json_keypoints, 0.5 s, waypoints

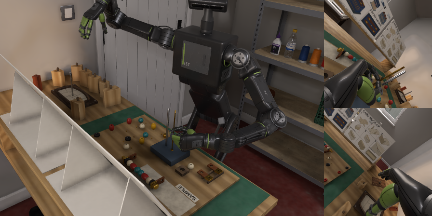R 418 -364 402, 0 0 -100, 100 0 0, 96, tips 15 -12 123, 21 106 124, 4 106 125, -13 107 122, -28 104 102. L 501 157 138, -12 -99 0, -99 12 4, 0, tips 17 -36 106, 20 -51 109, 7 -44 64, -10 -42 57, -22 -42 52. Base. Camera 1345 712 817, -70 -51 -50, -61 79 5
{"right": {"points": [417.8, -364.4, 521.7, 359.5, -364.4, 401.9, 475.5, -364.4, 401.6], "thumb": [15.0, -12.0, 123.1], "index": [21.1, 105.6, 124.2], "middle": [3.9, 106.3, 125.3], "ring": [-12.5, 106.7, 121.6], "little": [-28.1, 104.4, 102.2]}, "left": {"points": [515.1, 276.0, 137.5, 491.3, 158.0, 138.3, 511.2, 155.7, 137.5], "thumb": [17.3, -36.3, 106.2], "index": [19.8, -51.4, 108.5], "middle": [6.5, -44.1, 64.1], "ring": [-10.3, -42.0, 56.7], "little": [-21.8, -41.5, 51.7]}, "base": [0.0, 0.0, 0.000]}

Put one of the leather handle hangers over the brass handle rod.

{"right": {"points": [418.2, -363.8, 520.9, 360.0, -363.9, 401.0, 476.0, -363.9, 400.8]}, "left": {"points": [515.1, 276.2, 137.7, 484.0, 159.0, 138.4, 517.8, 155.0, 137.2], "thumb": [17.2, -26.7, 106.5], "index": [17.9, -67.1, 107.5], "middle": [6.5, -43.7, 71.5], "ring": [-10.3, -40.5, 61.3], "little": [-21.1, -39.9, 57.8]}, "base": [0.2, 0.1, 0.000]}
